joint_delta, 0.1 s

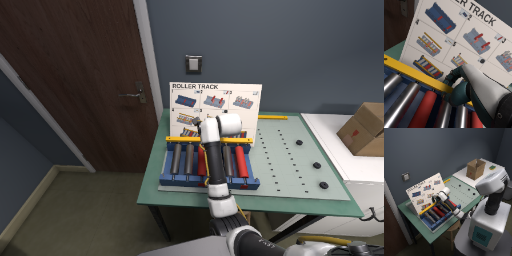R joints 20 -7 106 -9 -87 17, 527 -191 106, 5 17 -98, 96 -28 0, 18, tips 15 31 124, 24 64 125, 6 64 125, -10 43 56, -22 41 51. Torso joints 448. Base. Camera 72 -20 653, 69 -14 -71, -20 -98 0

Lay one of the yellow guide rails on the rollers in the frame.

R501497496489500494485t501509497i498494498m499496499r500500500l500500500
